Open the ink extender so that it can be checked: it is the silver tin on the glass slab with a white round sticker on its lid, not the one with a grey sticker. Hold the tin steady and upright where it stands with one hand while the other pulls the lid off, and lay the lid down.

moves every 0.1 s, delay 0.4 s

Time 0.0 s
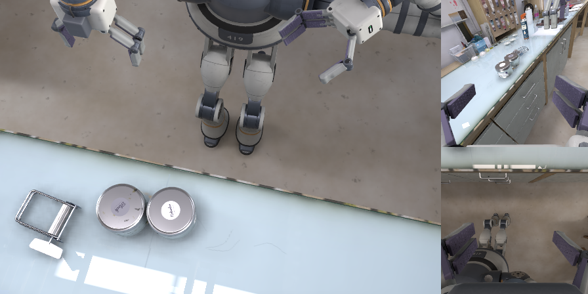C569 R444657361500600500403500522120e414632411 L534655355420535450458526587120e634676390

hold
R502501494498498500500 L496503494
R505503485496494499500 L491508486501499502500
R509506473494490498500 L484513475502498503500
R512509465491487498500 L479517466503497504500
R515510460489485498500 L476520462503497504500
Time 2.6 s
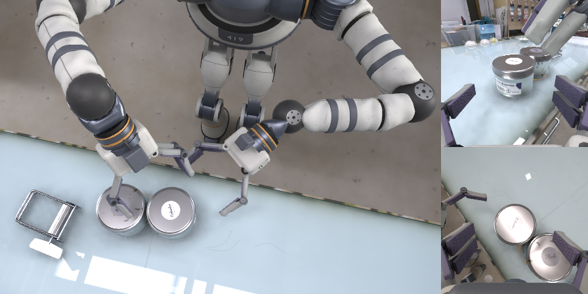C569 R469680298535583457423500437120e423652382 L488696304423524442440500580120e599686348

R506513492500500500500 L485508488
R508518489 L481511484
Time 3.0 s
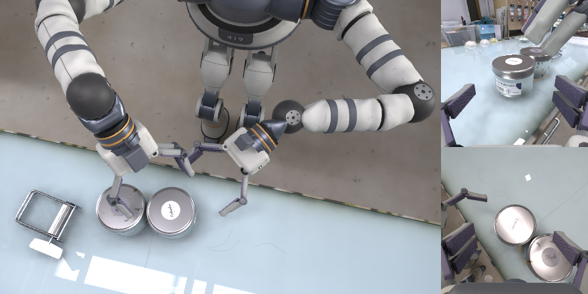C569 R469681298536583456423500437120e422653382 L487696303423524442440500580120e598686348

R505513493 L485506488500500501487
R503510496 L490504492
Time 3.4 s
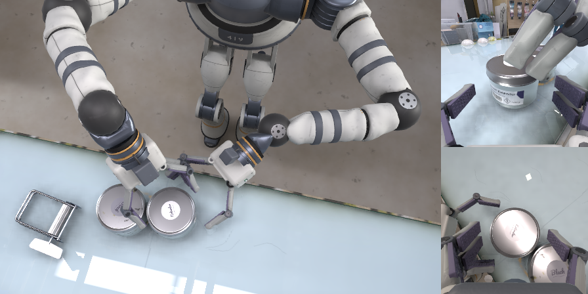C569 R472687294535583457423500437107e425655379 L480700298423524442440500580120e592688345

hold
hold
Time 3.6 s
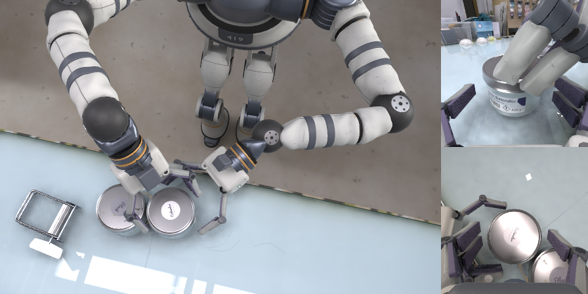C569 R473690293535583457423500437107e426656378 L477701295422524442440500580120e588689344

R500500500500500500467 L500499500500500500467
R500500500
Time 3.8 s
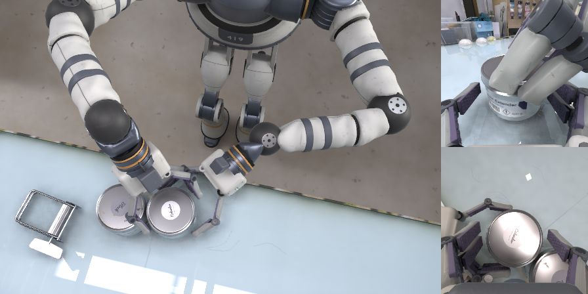C569 R473691293535583457423500437107e426657378 L476702294422524442440500580107e587689343

hold
hold
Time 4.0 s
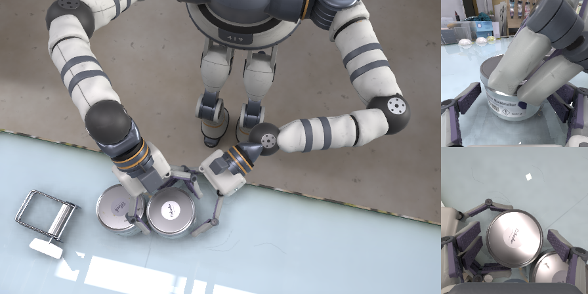C569 R473691293535583457423500437107e426658377 L476702294422524442440500580107e587690343

hold
hold
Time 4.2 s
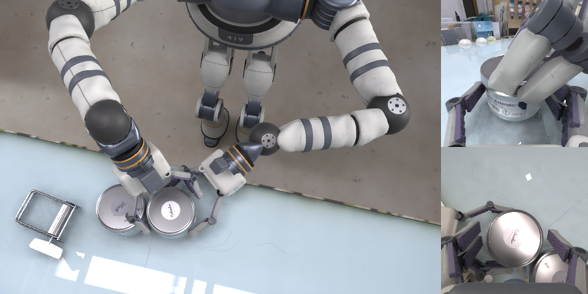C569 R473691293535583457423500437107e426658377 L476701295422524442440500580093e587690343

hold
hold
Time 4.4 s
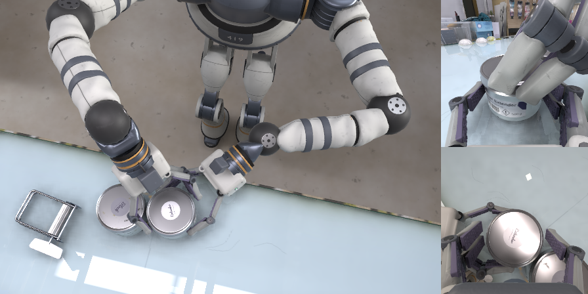C569 R473691293535583457422500437096e426658377 L476701295422524442440500580093e587689343

R501499500 L500501500
R501498500 L500502500
R501495500
R500492500
R500487500
R500489500
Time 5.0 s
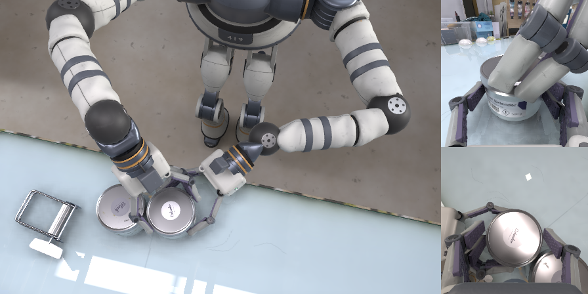C569 R473691293535583457422500437096e426658377 L476701295422524442440500580093e587689343

R500487500 L499501500
R500487500 L499500500
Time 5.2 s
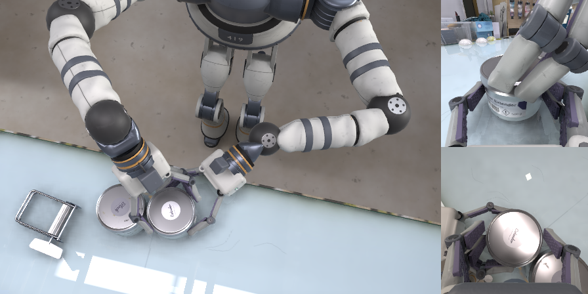C569 R473691292535583457423500437096e426658377 L476701294422524442440500580093e587690343

R500491500
hold
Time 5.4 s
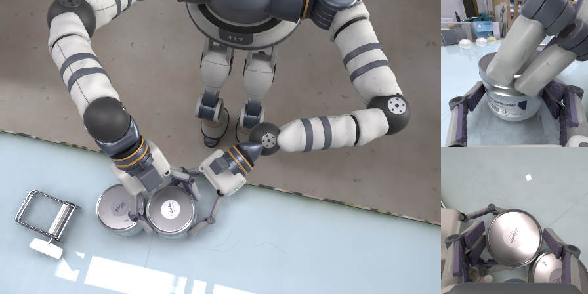C569 R473688293535583457423500437096e427657377 L476701294422524442440500580093e587690343

hold
hold
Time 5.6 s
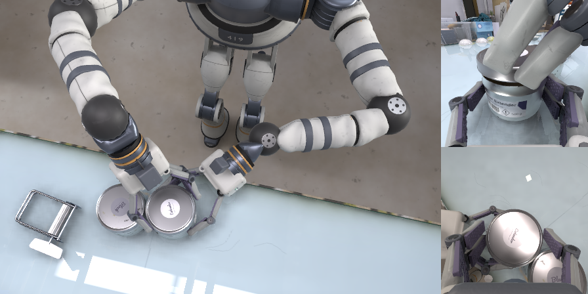C569 R473685293535583457423500437096e428655377 L476701294422524442440500580093e587690343

L500500500500500499517
hold
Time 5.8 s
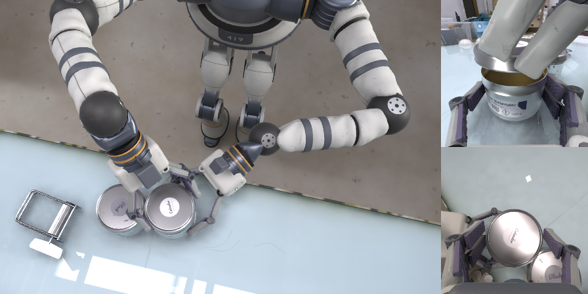C569 R473684293535583457423500437096e429655377 L476701294422524442440500580093e586690343

hold
hold
hold
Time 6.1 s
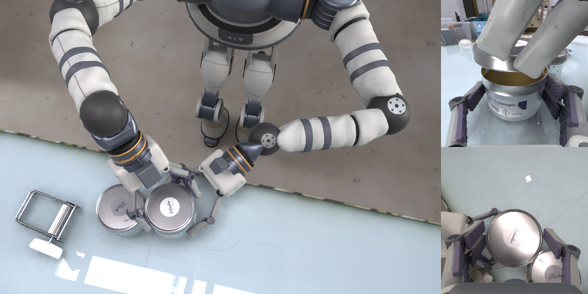C569 R473684293535583457423500437096e429655377 L476701294422524442440500580093e586690343

hold
hold
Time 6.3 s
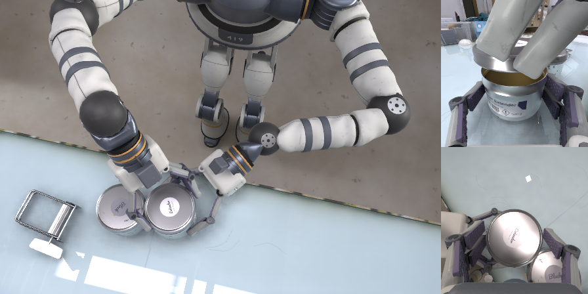C569 R473684293535583457423500437096e429655377 L476701294422524442440500580093e586689343

hold
L505498504500500500510
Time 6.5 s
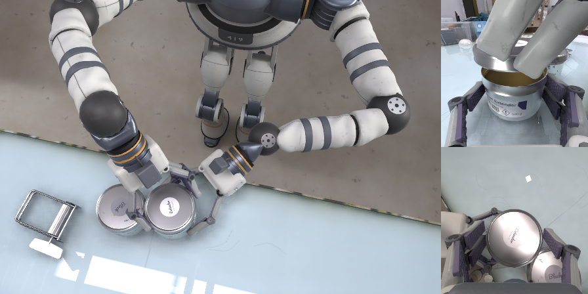C569 R473684293535583457423500437096e429655377 L476701294422524442440500580108e586689343

L513496511
R507498499 L521491520
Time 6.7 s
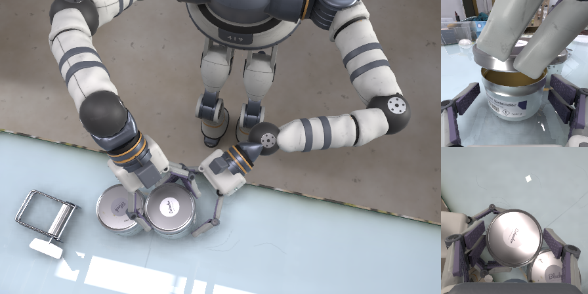C569 R473684293535583457423500437096e429655377 L476701294422524442440500580110e586689343

R518497498 L528486528
R533497497 L530482535
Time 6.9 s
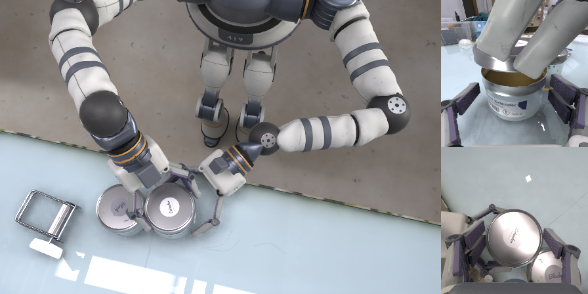C569 R473684293535583457423500437096e429655377 L476701294422524442440500580110e586689343

R545498497 L527480539
R551501496 L522477541
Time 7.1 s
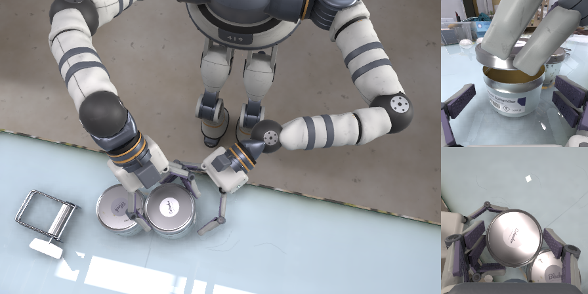C569 R474684293535583457423500437096e429655377 L479700297423524442440500580120e591688345

R552505495 L518475542
R549513496 L514476540
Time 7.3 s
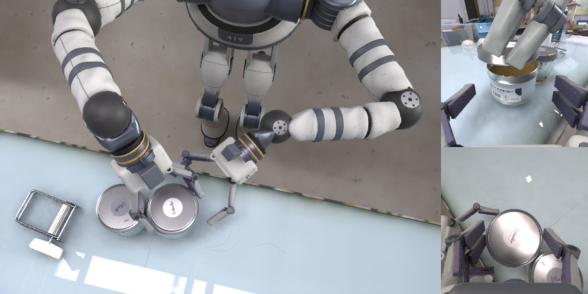C569 R476683292535583457423500437096e431654377 L483698302423524441440500580120e595687346

R543526496e524512491 L508476537e506487506
R530533497e512514491 L505484526
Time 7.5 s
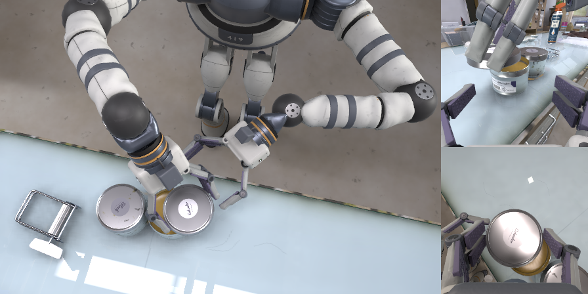C569 R485683292535583457423500437096e437653375 L489694309423524441440500580120e601685349

R517536498500500500500e501515494 L501492513500500500500
R506533500
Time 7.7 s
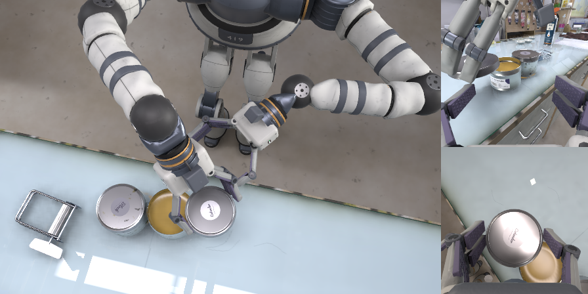C569 R495683291535583458423501437096e445653373 L493690317423524441439500579120e605682352

R501526500
R499519501
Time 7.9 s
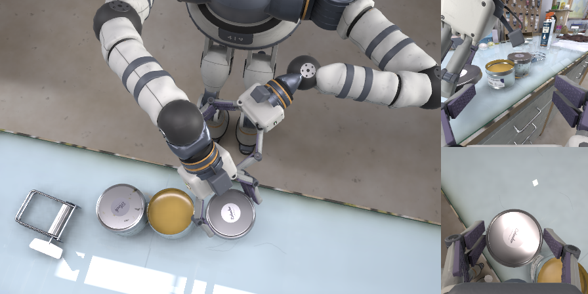C569 R504688290535583457422500437096e451655371 L495685325423524441440500580120e607679353

R499512500 L501500500
R500507500
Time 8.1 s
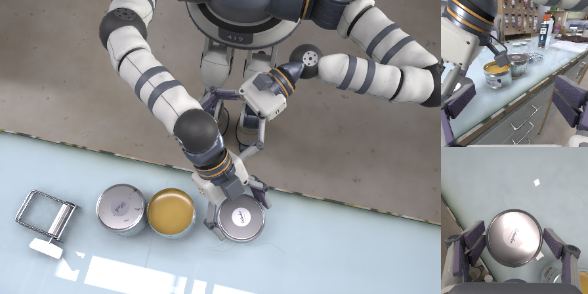C569 R508695290535584457422500437096e452658370 L496683328423524441440500580120e607678353

R500503500
hold
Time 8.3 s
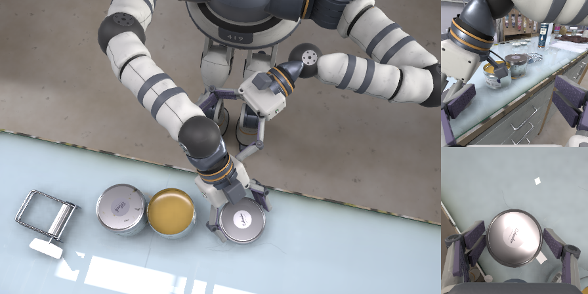C569 R509700290535583457422500437096e450660369 L496683328423524441440500580120e607678353

hold
R500500500500500500514
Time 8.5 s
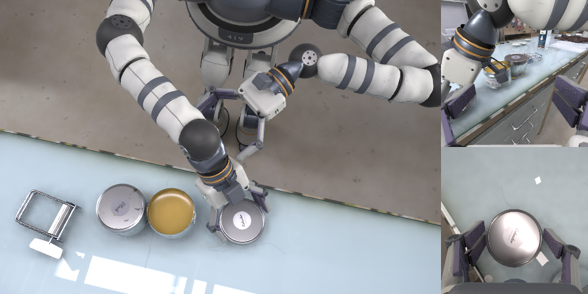C569 R509703290535583457422500437096e449661369 L496683328423524441440500580120e607678354

hold
hold
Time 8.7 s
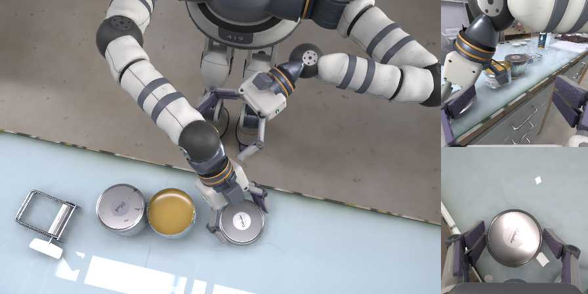C569 R509704290535583457422500437096e449661369 L496683328423524441440500580120e607678354

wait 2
R500500500
R499495501500500500510
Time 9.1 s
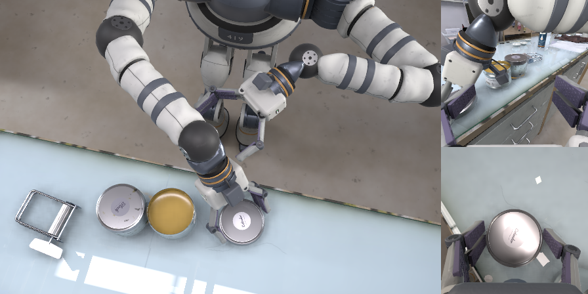C569 R509704290535583457422500437098e449661369 L496683328423524441440500580120e607678354

R499486502
R497474504
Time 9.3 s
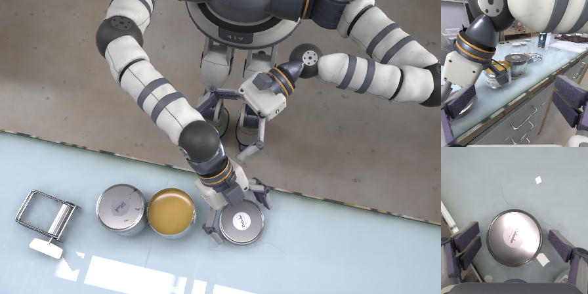C569 R509704290535583457422500437110e449661369 L496683328423524441440500580120e607678354

R494463508
R490456512e494481509
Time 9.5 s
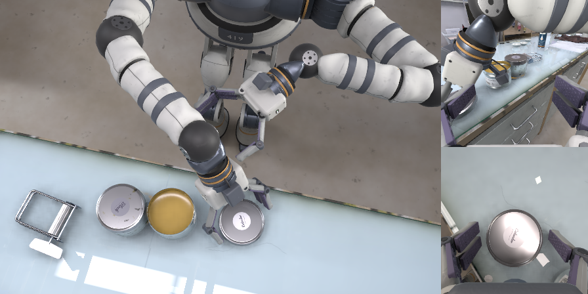C569 R509704290535583457422500437113e449661369 L496683328423524441440500580120e607678354

R488454515
R487459515
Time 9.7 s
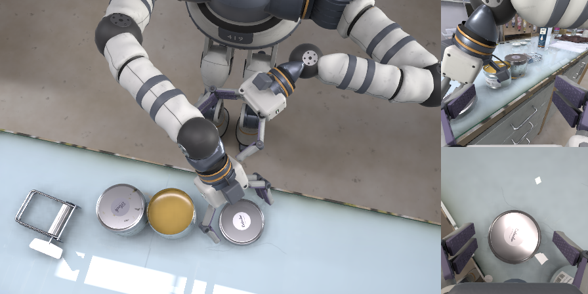C569 R508700290535583457422500437120e449660369 L496683328423524441440500580120e607678354

R488464515
R490475511
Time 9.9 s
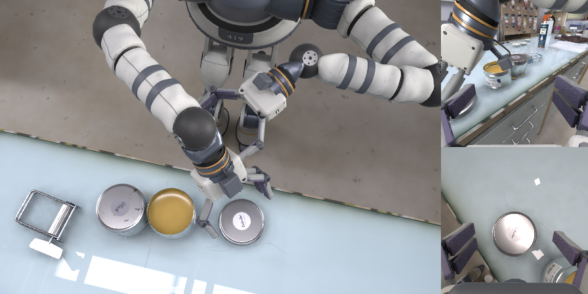C569 R507692292535583457422500437120e449656371 L496683328423524441440500580120e607678354

R495488506
L500500500
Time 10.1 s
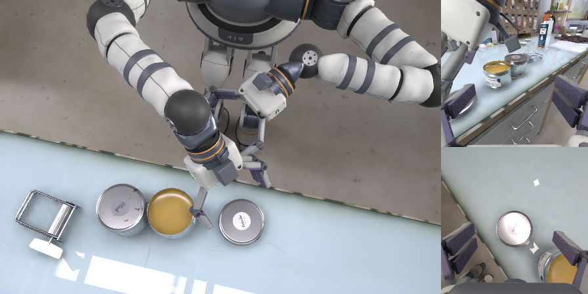C569 R504681296535583457422500437120e446650374 L496683328423524441440500580120e607678353

hold
hold
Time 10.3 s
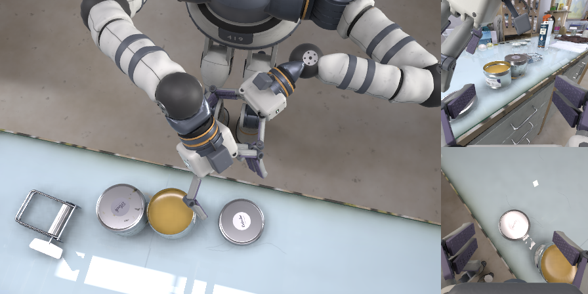C569 R502676298535583457422500437120e445649375 L496683328423524441440500580120e607678353

hold
hold
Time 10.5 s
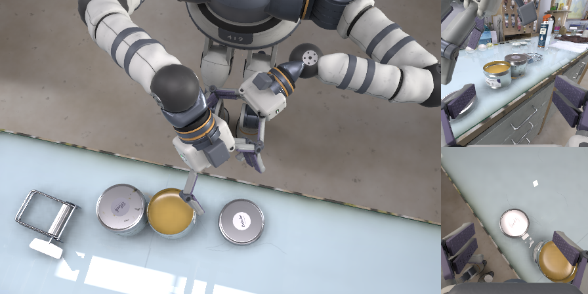C569 R501675299535583457422500437120e444647376 L496683328423524441440500580120e607678353

R500500500
hold
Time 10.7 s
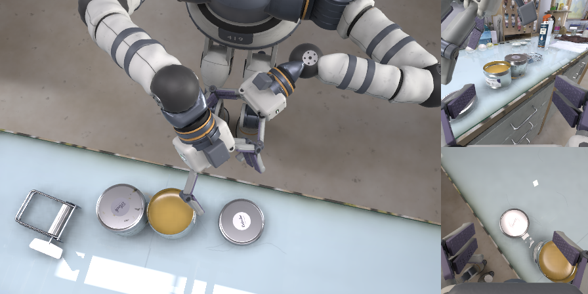C569 R501675299535583457422500437120e444647376 L496683328423524441440500580120e607678353

hold
hold
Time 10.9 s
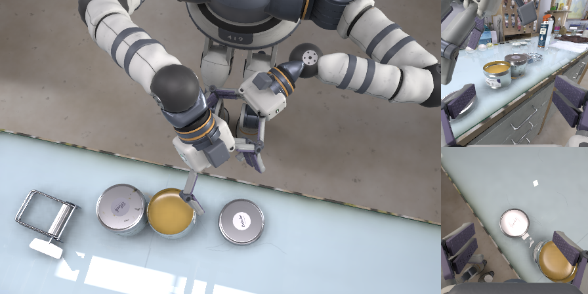C569 R501675299535583457422500437120e445647376 L496682328423524441440500580120e607678353

hold
hold
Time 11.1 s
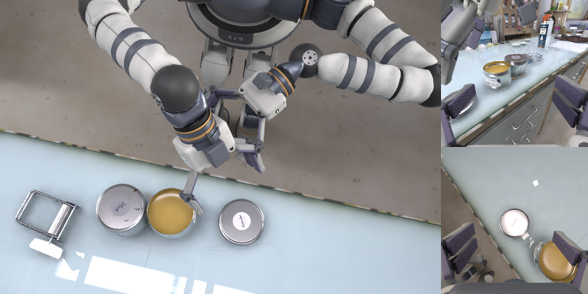C569 R501675299535583457422500437120e445647376 L496682328423524441440500580120e607678353

hold
hold
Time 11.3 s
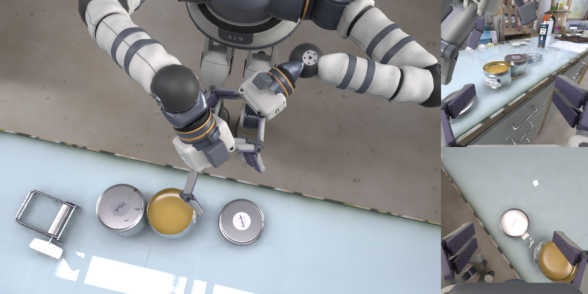C569 R501675299535583457422500437120e445647376 L496682328423524441440500580120e607678353

done
